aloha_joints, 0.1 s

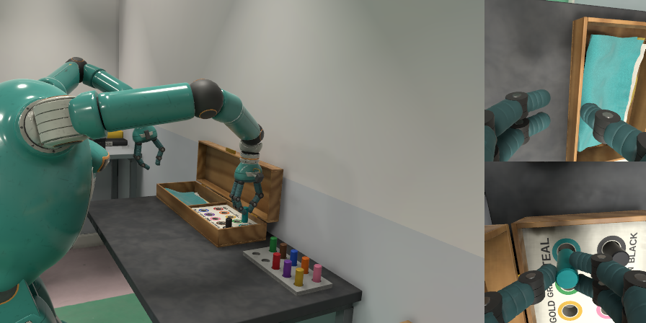R joints 112 42 -112 68 -61 65 39, 586 -151 100, 0 1 -100, -100 0 0, 11, tips 0 -15 145, 12 12 146, -12 13 147. L joints 116 89 -106 131 -95 64 65, 418 273 162, 25 0 -97, 97 -1 25, 26, tips 0 22 145, 12 -21 146, -12 -21 147. Torso joints 462. Base. Camera -85 -1286 508, 49 85 -19, 87 -48 6
[2.026, 1.553, -1.843, 2.279, -1.654, 1.109, 1.140, 0.21, 0.000, 0.022, 0.145, 0.012, -0.021, 0.146, -0.012, -0.021, 0.147, 1.963, 0.736, -1.958, 1.189, -1.062, 1.142, 0.685, 0.08, 0.000, -0.015, 0.145, 0.012, 0.012, 0.146, -0.012, 0.013, 0.147, 0.462, 0.000, 0.000, 0.000]

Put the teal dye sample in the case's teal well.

[2.025, 1.554, -1.843, 2.279, -1.654, 1.109, 1.140, 0.21, 0.000, 0.022, 0.145, 0.012, -0.022, 0.147, -0.012, -0.021, 0.147, 1.951, 0.730, -1.959, 1.184, -1.068, 1.128, 0.686, 0.00, 0.000, -0.007, 0.142, 0.012, 0.007, 0.145, -0.012, 0.007, 0.144, 0.462, 0.000, 0.000, 0.000]
